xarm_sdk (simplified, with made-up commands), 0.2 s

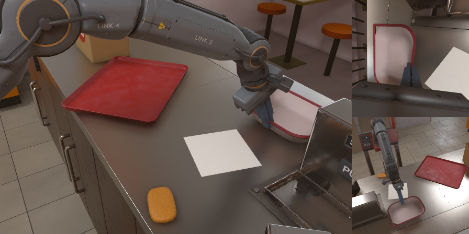R 910 8 43, 46 4 -89, -88 -9 -46, 2. Camera 332 -501 550, 40 72 -56, 88 -48 1
arm.set_servo_cartesian([910.2, 7.9, 43.2, -152.6, -0.1, -84.5])
arm.set_gripper_position(12)

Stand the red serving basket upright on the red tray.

arm.set_servo_cartesian([910.2, 7.9, 63.0, -152.5, -0.1, -84.5])
arm.set_gripper_position(1)
